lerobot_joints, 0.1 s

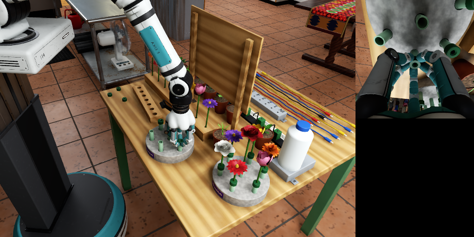R joints 8 63 87 1 29 0, 624 -73 888, 1 0 -100, 99 -13 0, 17, tips 0 -16 145, 16 -3 146, 9 14 146, -11 12 146, -14 -7 146. Torso joints 880. Base. Camera 669 -820 1578, -6 79 -61, 100 8 1
{"j1.pos": 7.6, "j2.pos": 63.0, "j3.pos": 87.3, "j4.pos": 0.5, "j5.pos": 29.4, "j6.pos": -0.4, "grip.pos": 11, "thumb_x.pos": 0.0, "thumb_y.pos": -16.3, "thumb_z.pos": 144.9, "index_x.pos": 16.4, "index_y.pos": -3.2, "index_z.pos": 145.8, "middle_x.pos": 9.3, "middle_y.pos": 14.1, "middle_z.pos": 145.8, "ring_x.pos": -11.5, "ring_y.pos": 11.5, "ring_z.pos": 145.7, "little_x.pos": -14.3, "little_y.pos": -7.0, "little_z.pos": 145.8, "t1.pos": 879.7, "forward.pos": 0.0, "left.pos": 0.0, "turn_left.pos": 0.0}

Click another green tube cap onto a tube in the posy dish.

{"j1.pos": 7.6, "j2.pos": 63.2, "j3.pos": 87.0, "j4.pos": 0.4, "j5.pos": 29.6, "j6.pos": -0.3, "grip.pos": 3, "thumb_x.pos": 0.0, "thumb_y.pos": -17.3, "thumb_z.pos": 144.9, "index_x.pos": 16.4, "index_y.pos": -4.3, "index_z.pos": 145.8, "middle_x.pos": 10.3, "middle_y.pos": 14.1, "middle_z.pos": 145.8, "ring_x.pos": -10.5, "ring_y.pos": 11.5, "ring_z.pos": 145.7, "little_x.pos": -14.3, "little_y.pos": -6.0, "little_z.pos": 145.8, "t1.pos": 879.5, "forward.pos": 0.0, "left.pos": 0.1, "turn_left.pos": 0.0}
